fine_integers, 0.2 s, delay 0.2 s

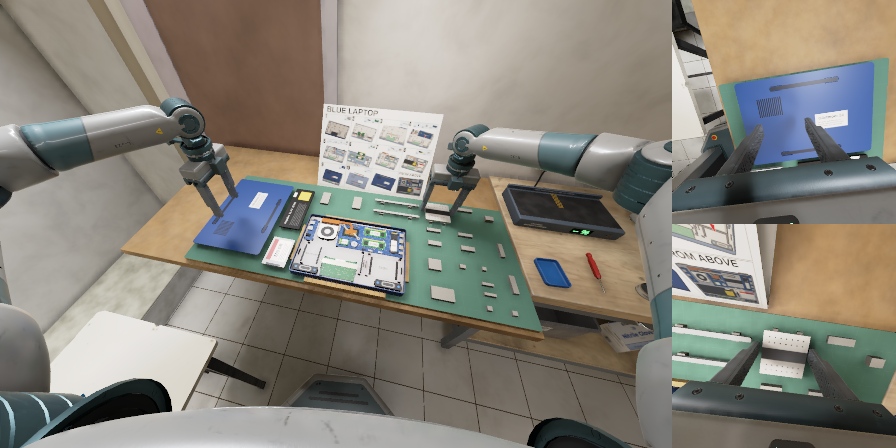R 715 -310 36, 0 0 -100, -14 -99 0, 90. L 606 382 119, 0 0 -100, 99 -15 0, 76. Base. Camera 134 7 601, 65 5 -76, 8 -100 0
71463,-30973,3561,-31306,2195,-5,8985,60637,38183,11875,-23753,-20517,31,7649,0,0,0

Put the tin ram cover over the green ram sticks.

71405,-30914,3775,-31304,2194,-3,7885,60626,38181,11876,-23749,-20515,59,7650,-9,0,0
